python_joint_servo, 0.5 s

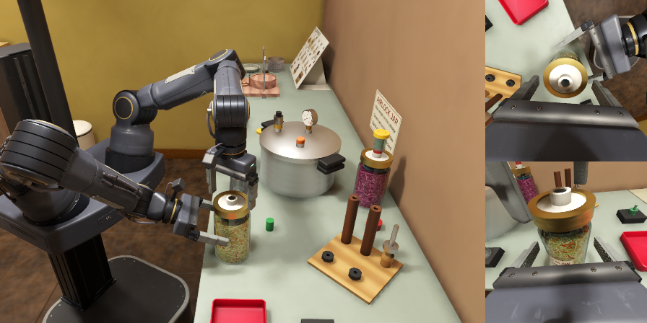R joints 7 57 24 126 -3 -57 137, 504 7 98, 80 47 -38, 51 -86 0, 110. L joints 6 61 61 75 117 -90 -38, 523 19 190, 0 -1 -100, -100 9 0, 106. Torso joints 492. Base. Camera 888 -599 723, -41 75 -52, 88 48 0
right.servo_j([0.124, 0.994, 0.415, 2.206, -0.046, -0.993, 2.385])
right.gripper.move(0.110)
left.servo_j([0.097, 1.056, 1.071, 1.305, 2.035, -1.579, -0.660])
left.gripper.move(0.106)
torso.move(0.492)
base.move(0.000, 0.000, 0.000)

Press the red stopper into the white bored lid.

right.servo_j([0.146, 0.567, 0.481, 2.420, 0.220, -0.781, 2.407])
left.servo_j([0.347, 0.800, 1.194, 1.608, 2.077, -1.436, -0.374])
left.gripper.move(0.050)
